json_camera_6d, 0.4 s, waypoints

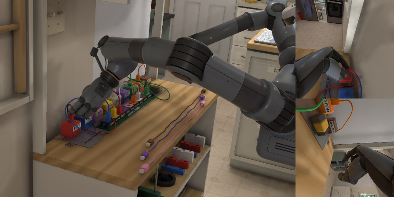R 154 -117 1894, 21 37 91, -80 -47 38, 18, tips 17 22 123, 26 70 125, 6 44 75, -13 40 67. L -229 41 1359, -66 58 47, 15 -52 84, 0, tips 17 -37 123, 24 -51 123, 6 -44 68, -13 -41 60. Base. Camera 607, 8 -94 -34
{"right": {"position": [0.154, -0.117, 1.894], "rotation": [-0.567, 0.801, -0.191, -0.796, -0.474, 0.376], "gripper": 0.018, "thumb": [0.017, 0.022, 0.123], "index": [0.026, 0.070, 0.125], "middle": [0.006, 0.044, 0.075], "ring": [-0.013, 0.040, 0.067]}, "left": {"position": [-0.229, 0.041, 1.359], "rotation": [-0.733, -0.631, -0.255, 0.150, -0.515, 0.844], "gripper": 0.000, "thumb": [0.017, -0.037, 0.123], "index": [0.024, -0.051, 0.123], "middle": [0.006, -0.044, 0.068], "ring": [-0.013, -0.041, 0.060]}, "base": [0.000, 0.000, 0.000]}

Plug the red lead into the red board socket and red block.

{"right": {"position": [0.153, -0.117, 1.895], "rotation": [-0.566, 0.802, -0.191, -0.797, -0.472, 0.377], "gripper": 0.018, "thumb": [0.017, 0.022, 0.123], "index": [0.026, 0.070, 0.125], "middle": [0.006, 0.044, 0.074], "ring": [-0.013, 0.040, 0.066]}, "left": {"position": [-0.229, 0.041, 1.360], "rotation": [-0.744, -0.623, -0.240, 0.154, -0.510, 0.847], "gripper": 0.000, "thumb": [0.018, -0.046, 0.121], "index": [0.024, -0.046, 0.122], "middle": [0.006, -0.045, 0.067], "ring": [-0.013, -0.042, 0.059]}, "base": [0.000, 0.000, 0.000]}
